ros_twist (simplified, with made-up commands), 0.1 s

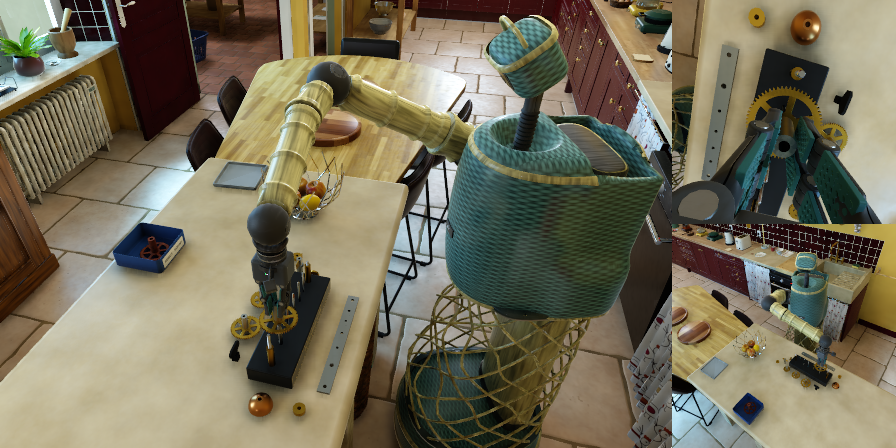R 684 266 192, 0 1 -100, 94 -35 0, 17. Base. Camera 615 1070 1037, -7 -79 -61, -100 9 0

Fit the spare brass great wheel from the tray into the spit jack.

twist: {linear: {x: 0.001, y: 0.001, z: -0.057}, angular: {x: 0.00, y: 0.00, z: 0.00}}
gripper: {position: 0.001}
cmd_vel: {linear: {x: 0.000, y: 0.000}, angular: {z: 0.00}}
